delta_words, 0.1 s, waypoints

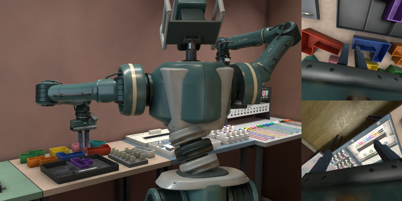R 335 199 1690, 0 100 0, -97 0 -24, 110. L -306 449 1616, 0 100 0, -84 0 -54, 16. Base. Camera 516, 0 15 99, 100 0 0

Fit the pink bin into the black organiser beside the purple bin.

R right 0 L right 1 away 51 cw 2 B500500500
